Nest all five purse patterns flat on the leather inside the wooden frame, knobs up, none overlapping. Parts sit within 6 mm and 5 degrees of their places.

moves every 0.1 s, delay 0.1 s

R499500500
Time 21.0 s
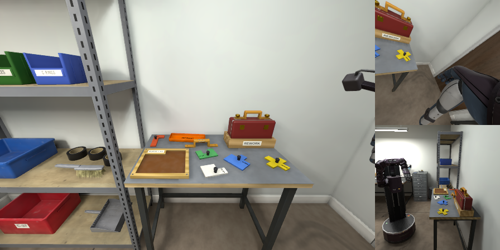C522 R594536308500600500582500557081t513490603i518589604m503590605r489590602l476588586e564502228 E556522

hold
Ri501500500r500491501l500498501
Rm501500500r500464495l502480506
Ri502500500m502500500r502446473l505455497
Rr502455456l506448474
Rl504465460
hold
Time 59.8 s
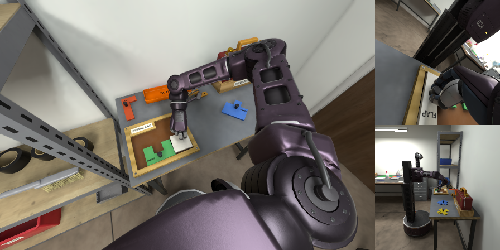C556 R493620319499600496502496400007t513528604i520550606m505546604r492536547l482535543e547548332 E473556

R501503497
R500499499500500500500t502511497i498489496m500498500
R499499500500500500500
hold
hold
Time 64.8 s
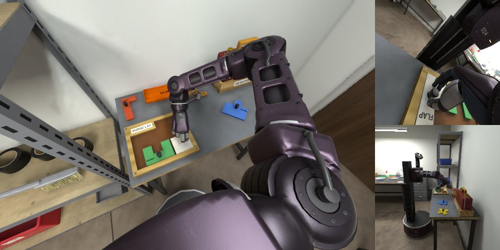C556 R494619318496600494512494401032t512516605i520561606m506560605r492535550l482533546e547547332 E473556

R512469507504509496500l501499502
R525473515503519497500l500500501e535484488
R537482523502527498500r499500502l500500502e548490482
R543491527501532499500
R543496528501532499500
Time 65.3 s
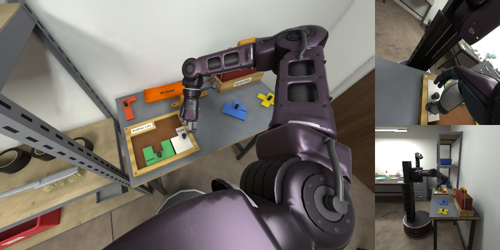C556 R505608326499600500483499401042t512512605i520567606m506566605r492535553l482532548e560540328 E473556

R543499528501532499500r500500501l500500501
R543499528500532499500
R543500528500532499500r500499501
R543500528500532500500e529508475
R543500528500532500500e525507476
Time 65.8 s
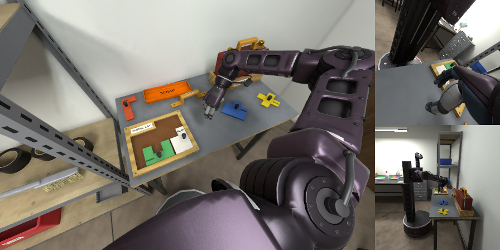C556 R529607342500600500429500430042t512512605i520567606m506566605r491535554l482532550e585545313 E473556

R543499528500533499500r500499501
R542500527500532499500
R542501528501532499500
R542504527501531499500
R539509525500529499500
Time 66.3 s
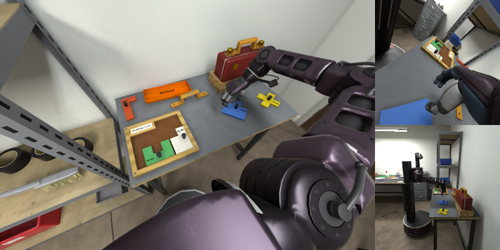C556 R549608355500600500404500473042t512512605i520567606m506566605r491534555l482532550e592549304 E473556

R531516520500523500500
R520519514501516500500
R509518507501508499500
R502512502
R499506500
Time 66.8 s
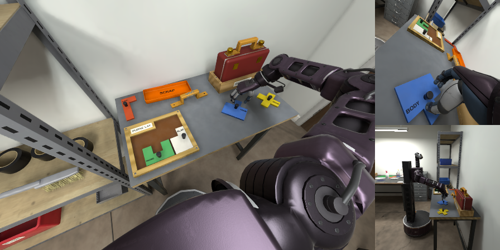C556 R560616362500600500400500503042t512512605i520567606m506566605r491534555l482532550e593551303 E473556

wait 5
R499499499
hold
hold
R498503500t500509500i500491500m499492500
R496508500t500512500i500487500m499488500
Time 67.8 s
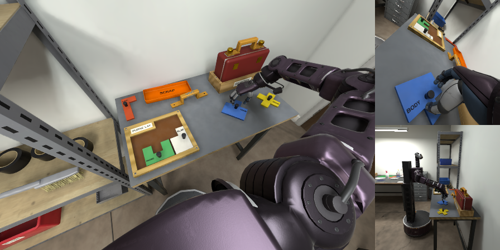C556 R560616362500600500400500503042t512512605i520566606m506566605r491534555l482532550e593551303 E473556

R496513500t500512500i500487500m500488500
R497516500t500512500m500488500
R498514500t500504500i500493500m500495500
R499509500t500501500i500497500
Rt501504498i499496499m500499499
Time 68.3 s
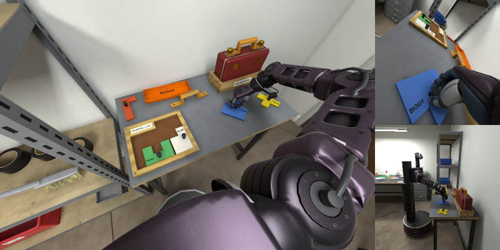C556 R559623363500600500400500503013t512525605i521552606m505551606r491534555l482532550e591552305 E473556

Rt501509497i499496498m500497498r500500498l501501498
Rt501506498i499498499m500499499e500503498
Rt500506499i499496499m500497499r500500497
R499500499t501506498i499495498m500497499l500500498
Rt501508498i499494498m500496499r500500498l500500498
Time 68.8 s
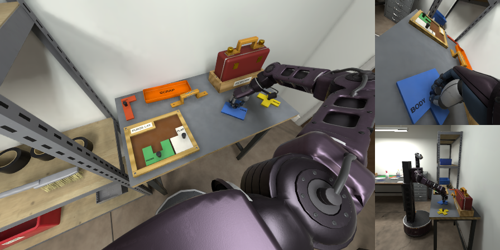C556 R559623363500600500400500503010t512528604i520550605m505550605r491534553l482533548e591552306 E473556

Rt501509497i499494498r500500498
Rr500500498l500500498
Rr500500498
Rm500496498r500500498l500501498
hold
Rr500501498
hold
R499496499l500501499
R499490499
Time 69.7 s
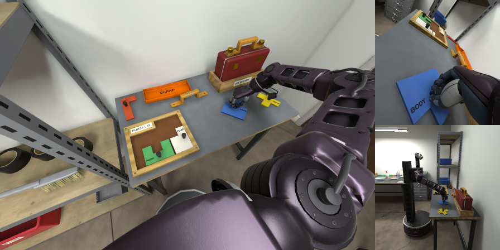C556 R559623363500600500400500503009t512528604i520549605m506549604r492534548l482534544e591552305 E473556

R498480499500502500500
R494468497500505501500r500501499
R485464493500512500500
R472469488500522500500
R461479485500530500500t501511497i499494498m499495498r500501499
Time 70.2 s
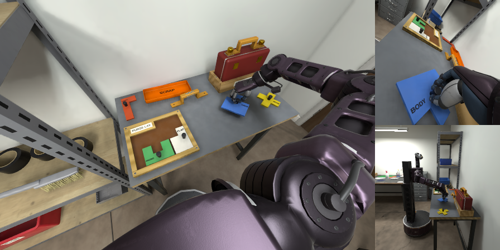C556 R555611361501600500401501514009t513528604i520549605m506549604r492535547l482535543e597552297 E473556

R457488484500533500500t501512497i499493498
R456494484500534500500t501513496m499494498
R456497484500534501500i499492498
R456499483500534501500i498492497m500494497
R456499483500534501500
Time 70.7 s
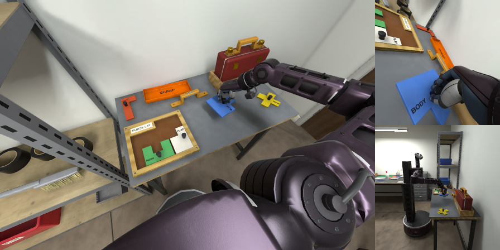C556 R534607354501600500424501565007t512529604i521549606m504549605r492536547l482535543e599553294 E473556

R457499484500534501500
R457499485500534501500
R457499485500534501500
R456499485501534501500
R458500485500531501500e437474551
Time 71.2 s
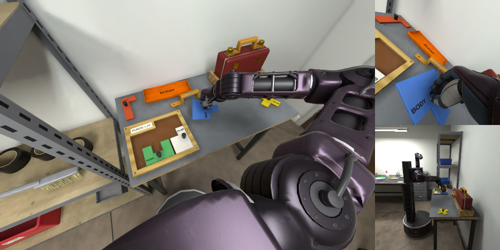C556 R516606346501600499466501594007t512529604i520549605m504549604r492536547l482535543e588549309 E473556

R466500488500525501500e434456540
R474498491500522500500e433446528
R476499491500522500500e432452519
R469499488500526500500e417456513
R462501485500530500500e407465505
